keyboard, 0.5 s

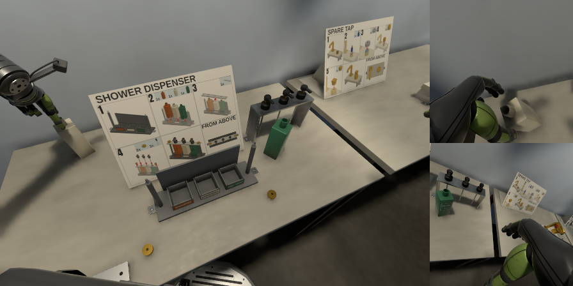R 434 251 232, 0 100 0, 12 0 99, 96, tips 15 -12 123, 21 106 124, 4 106 125, -13 107 122, -28 104 102. L -488 394 430, 1 100 0, 71 0 -70, 72, tips 15 -4 125, 23 -90 126, 6 -91 125, -10 -40 66, -22 -39 60. Base. Head 7 50. Camera 565, 0 77 64, 100 0 0

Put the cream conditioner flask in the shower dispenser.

L> d2 f37 x1
